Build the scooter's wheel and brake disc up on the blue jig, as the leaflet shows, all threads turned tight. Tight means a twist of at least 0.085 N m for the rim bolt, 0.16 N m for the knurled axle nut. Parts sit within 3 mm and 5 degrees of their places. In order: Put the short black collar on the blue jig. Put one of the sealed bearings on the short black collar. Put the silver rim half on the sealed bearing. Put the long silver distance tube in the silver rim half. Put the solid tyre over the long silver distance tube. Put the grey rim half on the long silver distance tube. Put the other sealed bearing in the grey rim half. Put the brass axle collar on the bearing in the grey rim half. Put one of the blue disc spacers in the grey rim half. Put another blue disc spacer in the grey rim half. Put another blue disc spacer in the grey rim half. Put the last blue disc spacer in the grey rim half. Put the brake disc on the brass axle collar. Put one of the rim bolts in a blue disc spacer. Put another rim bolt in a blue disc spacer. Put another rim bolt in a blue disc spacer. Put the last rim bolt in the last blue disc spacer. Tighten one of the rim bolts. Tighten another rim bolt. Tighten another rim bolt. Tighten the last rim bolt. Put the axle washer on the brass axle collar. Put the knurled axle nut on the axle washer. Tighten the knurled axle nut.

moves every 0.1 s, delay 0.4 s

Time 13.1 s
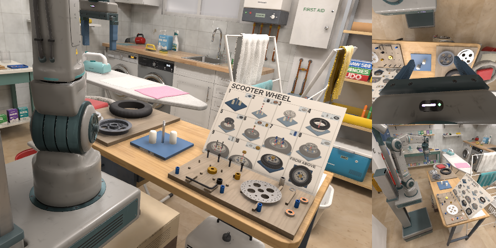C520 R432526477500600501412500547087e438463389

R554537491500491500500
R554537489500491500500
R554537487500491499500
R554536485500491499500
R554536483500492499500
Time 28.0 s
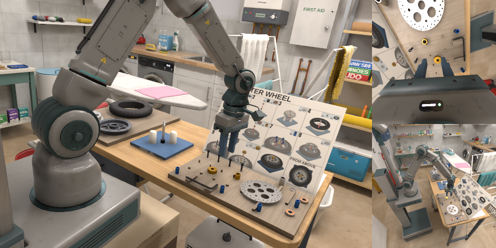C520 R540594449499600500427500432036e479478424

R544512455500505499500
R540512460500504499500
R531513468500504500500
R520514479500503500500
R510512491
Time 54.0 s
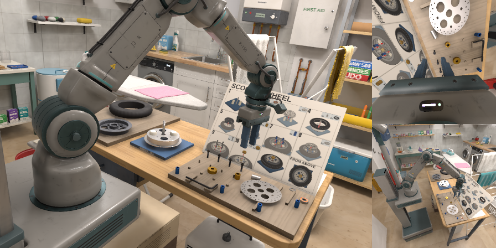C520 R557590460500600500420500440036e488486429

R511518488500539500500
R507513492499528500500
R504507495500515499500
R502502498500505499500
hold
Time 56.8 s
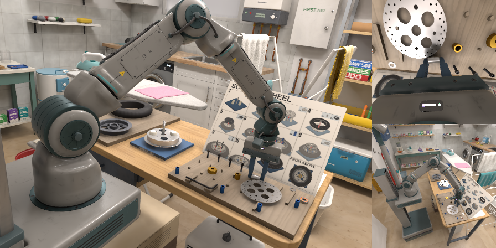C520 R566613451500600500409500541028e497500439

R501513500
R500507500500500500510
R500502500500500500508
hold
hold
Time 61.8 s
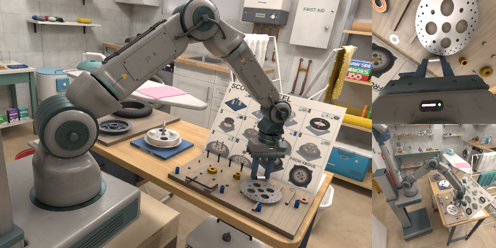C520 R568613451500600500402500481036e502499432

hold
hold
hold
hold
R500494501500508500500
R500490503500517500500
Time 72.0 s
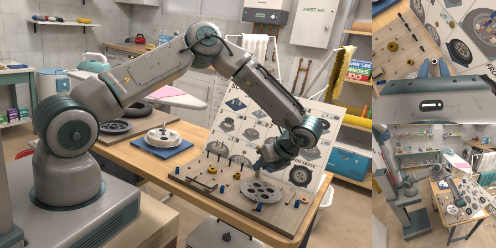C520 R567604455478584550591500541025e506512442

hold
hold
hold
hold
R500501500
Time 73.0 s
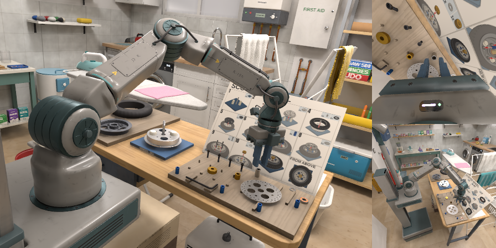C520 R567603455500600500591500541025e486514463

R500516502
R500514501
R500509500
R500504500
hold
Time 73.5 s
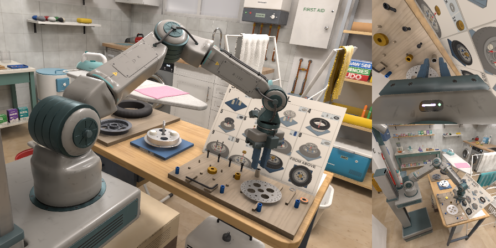C520 R567606455500600500591500541025e486515463

hold
R500500500500500500475
hold
hold
hold
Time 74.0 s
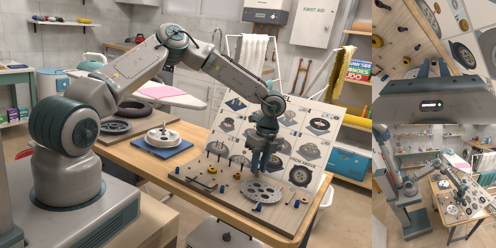C520 R567610455500600500591500541025e487517464

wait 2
R499491500
R498482501500499500500
R490476506500497500500
R480476512500494500500
R466478520500489500500e465479507
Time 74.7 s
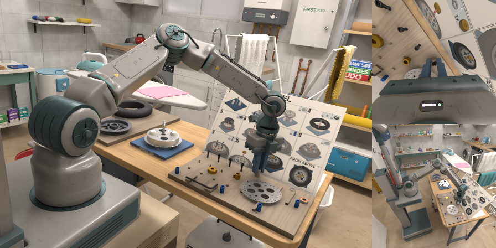C520 R567610455500600500591500541015e487517464

R455481526500486500500
R449485531499485500500
R447487532499485500500
R446489532500485500500e453481500
R446489532500485501500e454483497
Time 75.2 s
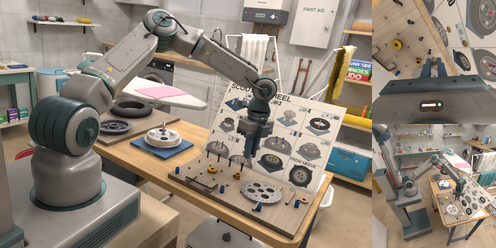C520 R557598461500600500586500551015e478509464

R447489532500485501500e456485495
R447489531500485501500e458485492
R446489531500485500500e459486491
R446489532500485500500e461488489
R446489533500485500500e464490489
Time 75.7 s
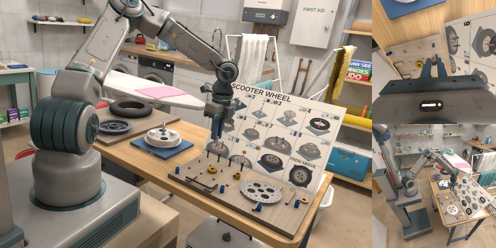C520 R529592478500600500569500572015e453498465

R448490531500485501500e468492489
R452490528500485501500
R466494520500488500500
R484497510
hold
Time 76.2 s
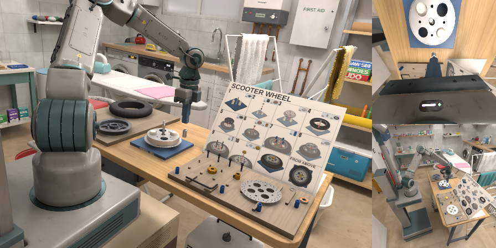C520 R502586495501600500547500588000e432491461

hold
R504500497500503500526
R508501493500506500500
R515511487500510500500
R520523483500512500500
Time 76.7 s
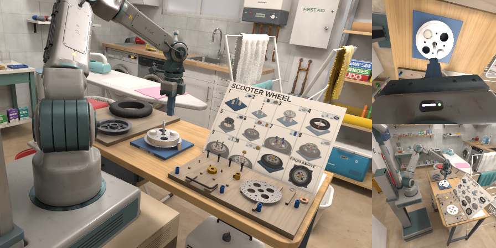C520 R490584502501600500535500594000e424489457

R521534483500513500500
R520538484500513501500
R514533489500511501500
R507524494500509500500e506514513
R501513498
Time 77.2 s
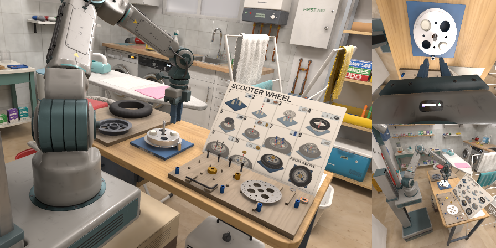C520 R496590496501600500549500587026e427491460

hold
hold
hold
hold
hold
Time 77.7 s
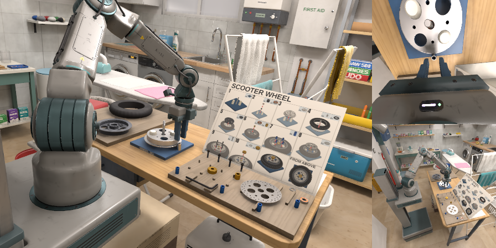C520 R501603492500600500561500579026e432498467

hold
R501499499
hold
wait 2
R500507500
R500513500
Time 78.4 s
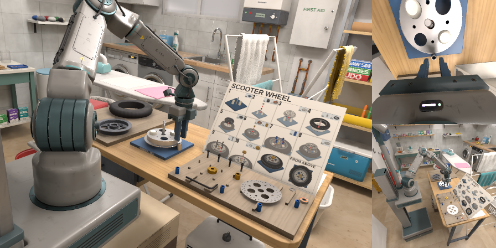C520 R501603492500600500561500579026e432497467

R500516499
R500514499
R500509499
R500505500
hold
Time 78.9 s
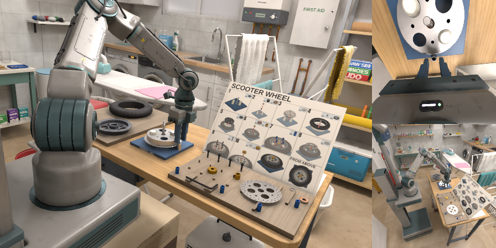C520 R502606492500600500561500579026e433499468

hold
R500500500500500500474
hold
hold
hold
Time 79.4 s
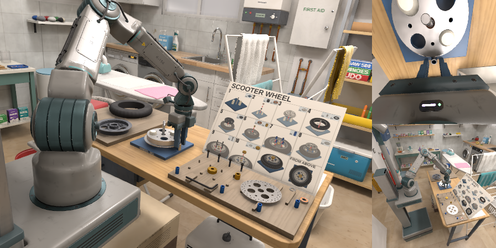C520 R501610492500600500561500579026e434500469

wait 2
R500490500
R500480500
R499468501500497500500
R496462503500493500500e490483484
R486459511500488500500e484482482
R476461519500484500500e481484482
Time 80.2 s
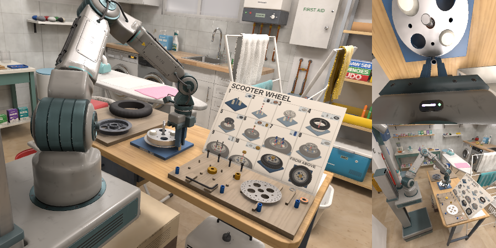C520 R501609492500600500561500579015e434500468

R471468524500482500500
R471476523500483500500
R477485518500486500500
R484490513500490500500
R492496507500494501500
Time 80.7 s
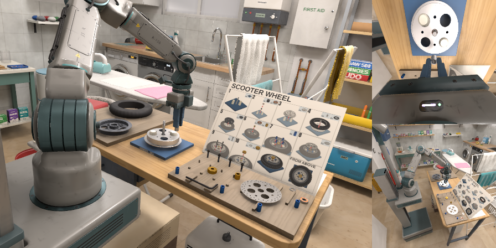C520 R496590496500600500548500588015e427491460

hold
R500500500
hold
R500501500
R499508500
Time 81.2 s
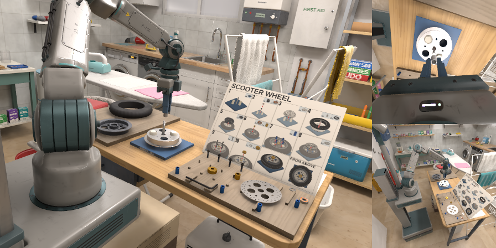C520 R486582505500600500528500596015e422488456

R499514499
R499513499
R501507500
R500503500
R499502501
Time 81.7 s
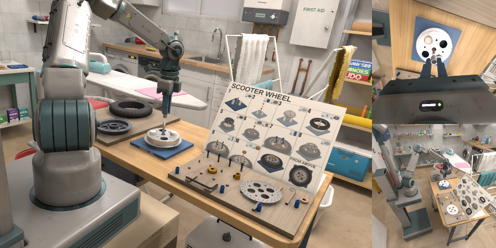C520 R485584505500600500527500596015e423488456

R499502500
R500501499
R500501499
R501502500
hold
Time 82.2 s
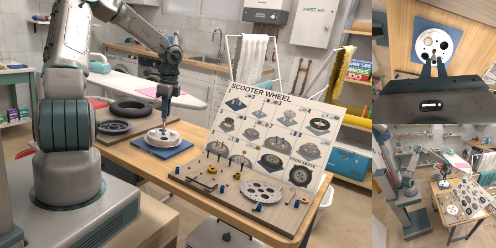C520 R485587505500600500527500596015e423489458

hold
hold
R500512500
R500524500e499512511
R500530500e500514514
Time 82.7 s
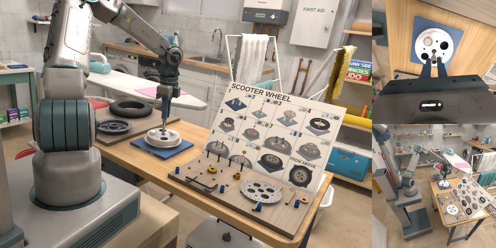C520 R485588505500600500527500596015e423490458

R500528500
R501518499
R502509499
R501503500
R500501501
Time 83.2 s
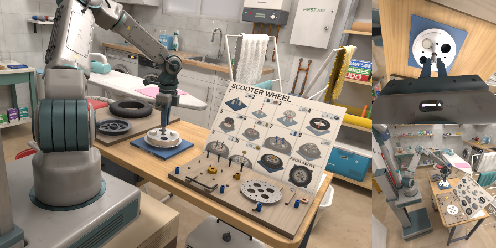C520 R485597505500600500527500596015e423493462

R500501500
R500502499
R500506499
R500509499
R501509500
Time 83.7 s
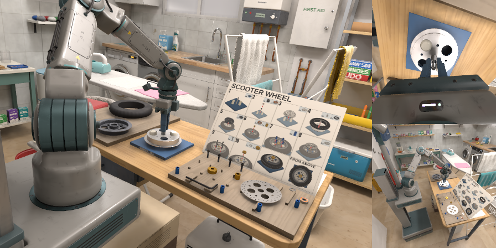C520 R485601505499600500527500596015e424495464

R500507500
hold
hold
R501504500500495499500
R501501500500489500500
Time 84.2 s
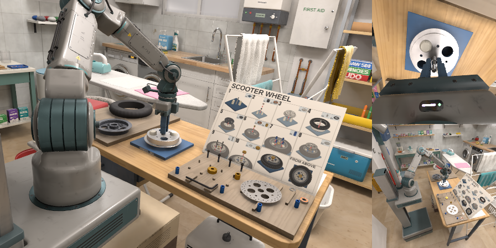C520 R485603505500600500527500596015e425496465

R500501500500487500500
R500501500500488500500
R500501500500491500500
R500501500499495500500
R500501499500499500500
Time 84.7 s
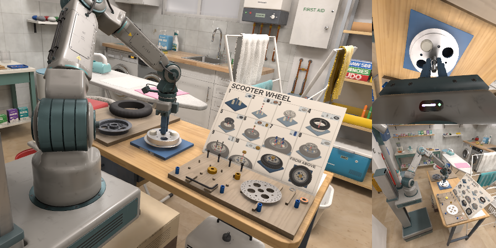C520 R485603505500600500518500598015e425496464

R500501499500503500500
R501500499500506500500
R501499499499509500500
R501500499500512500500
R501500500500514500500e493506504
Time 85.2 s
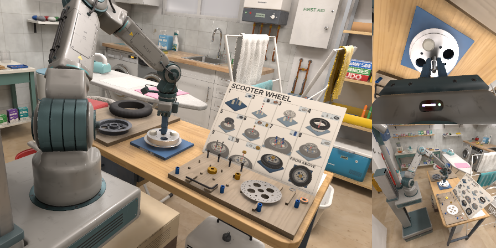C520 R485604505500600500508500600015e427495464

R501500500500515500500
R500500500500514499500
R500500500500513499500
R499500500500511500500
R499500499500508500500
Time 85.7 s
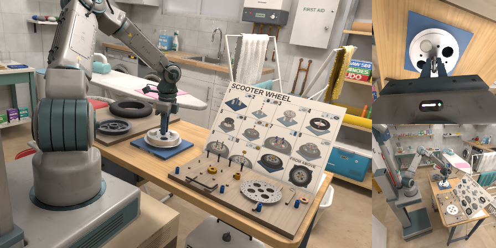C520 R485604505499600500527500596015e425496465

R500500498500505500500
R500500499500501500500
R501500499499497501500
R501500499499493500500
R502500500500491500500
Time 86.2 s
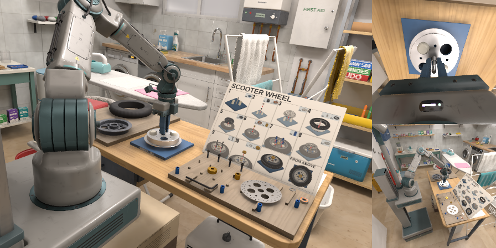C520 R485604504500600500546499589015e422498465

R501500500500488500500
R501500501500487500500
R501501500500491500500
R500502500
R500503500
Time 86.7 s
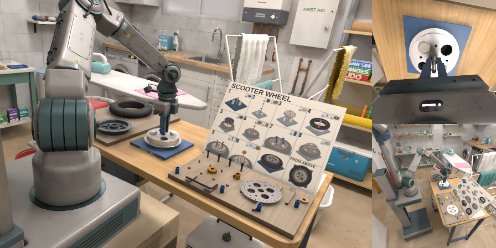C520 R485604505500600500537500593015e423497465

R500503500
hold
hold
R500501499500500500510
R500501499500500500508
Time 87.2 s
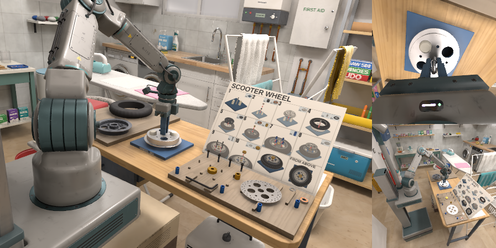C520 R485605505500600500527500596015e425497465

hold
hold
R500494500
R500485500
R500474500e494491490
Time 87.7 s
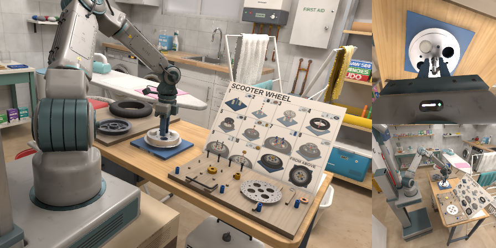C520 R485605504500600500527500596023e425497465

R500466500
R498466503
R495472507
R487482516500500500537
R476492527
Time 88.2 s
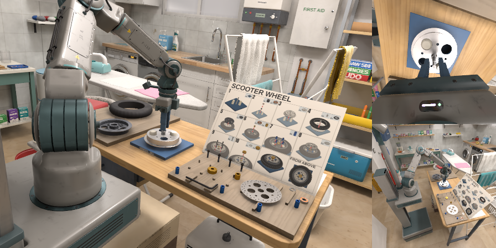C520 R485598504500600500527500596023e424494463

R466500537
R461506543e481521514
R459509546
R458511547
R458512548500500500500
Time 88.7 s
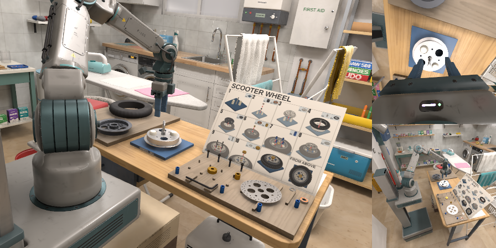C520 R478587513500600500527500596060e420492459

R459512547
R459513547e492533519
R459512547e495535519
R461511544e499535519
R465510540
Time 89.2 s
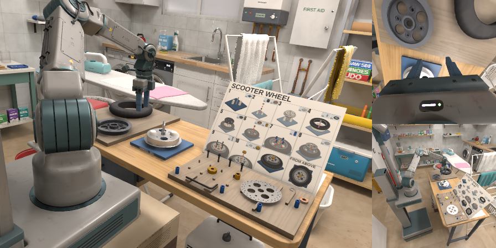C520 R457592537500600499527501596060e412504467

R473508532
R481506523
R489503513
R495500506
hold
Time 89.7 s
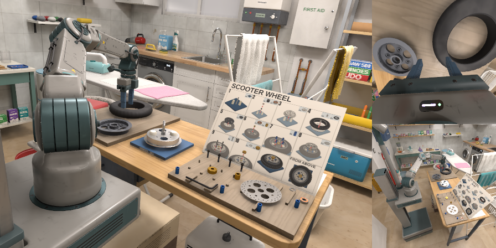C520 R437598559500600499527501596060e410521477

hold
R501500500
hold
hold
hold
R501500500
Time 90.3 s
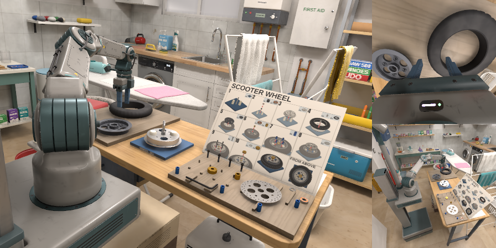C520 R433599564500600500527500596060e413528480

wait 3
R499509499
R499519498
R499524498
R499521500
R500513500
R501506500
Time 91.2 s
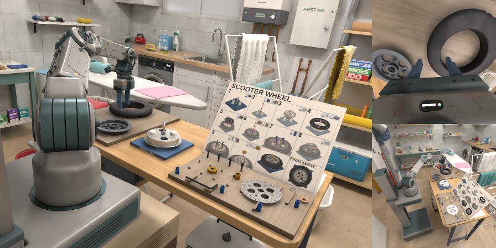C520 R433601564500600500527500596060e413528480

hold
hold
R500500500500500500460
R500499500500500500460
R500499500500500500460
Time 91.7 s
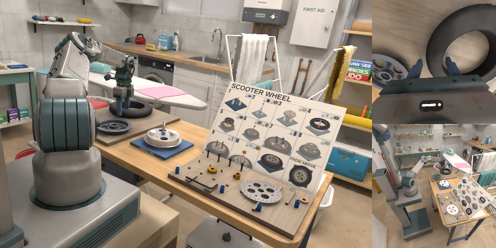C520 R433609564500600500527500596060e412531481

R500499500500500500490
R500499500500500500490
R500499500500500500490
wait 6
R499499499
R499498499
hold
hold
R501488499
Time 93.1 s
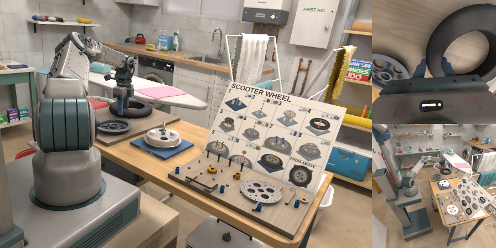C520 R433609564500600500527500596041e412532481

R503478496
R509467487e492474488
R515463475
R520465465
R525472459
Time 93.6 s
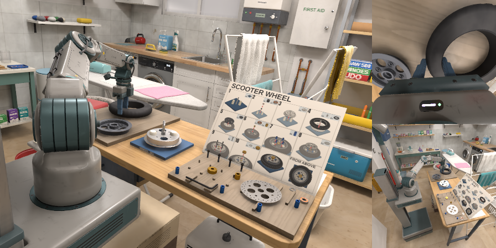C520 R432607563500600498527502596041e412531481

R527480455
R527484454e493464474
R527486453e495468475
R528488453
R529489453
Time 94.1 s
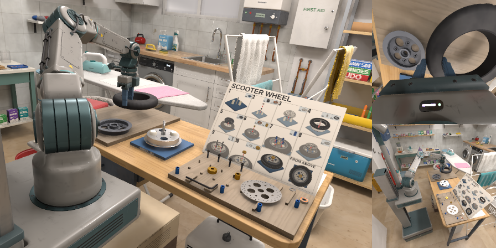C520 R442592548499600499527501596041e408514472

R528490453
R528491453
R528492453e507476477
R528493452
R528494453
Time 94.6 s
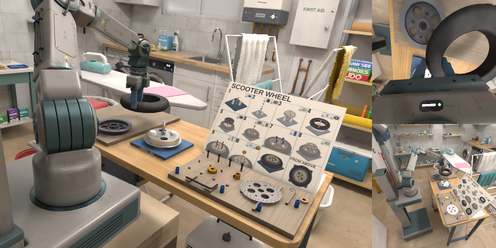C520 R456587523499600499527501596041e408497460

R528497453
R528502455
R523510462
R517517471e511497500
R509521484
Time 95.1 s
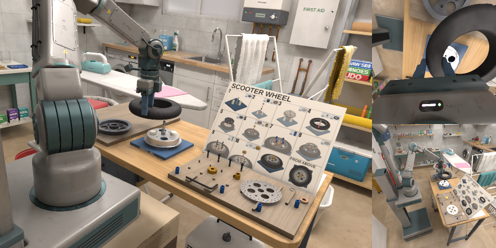C520 R470584499499600499527501596041e412485449

R503519494
R501510500
R500502501
hold
hold
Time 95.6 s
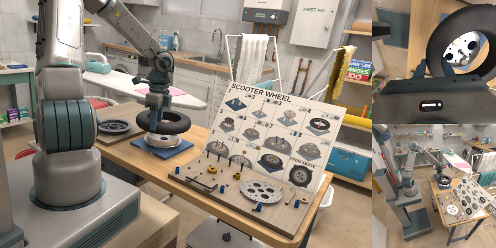C520 R479592484499600498527502596041e419481446

R501504501
R502509502
R502512502
R501511502
R501508500
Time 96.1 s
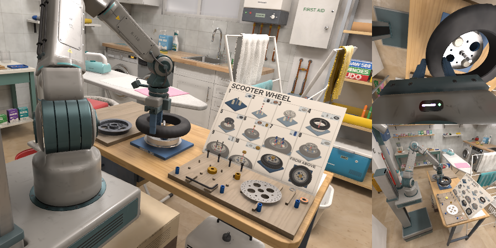C520 R478595484500600498527502596041e419482448

R500505500
R500503500
R500503500
R500502500
hold
